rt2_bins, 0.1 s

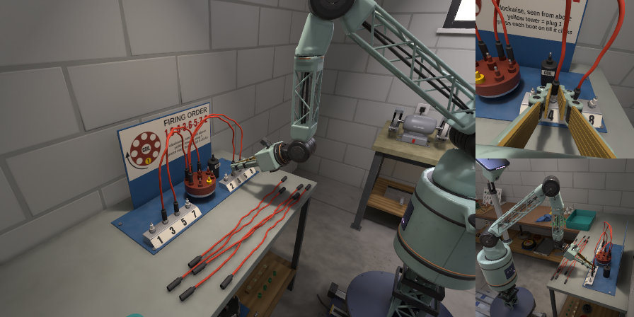R 820 225 96, 86 0 -51, 0 -100 0, 16. Base. Camera 249 1042 661, 51 -73 -47, -81 -58 2

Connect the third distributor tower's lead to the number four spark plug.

0 128 128 127 128 128 128 255 128 128 128
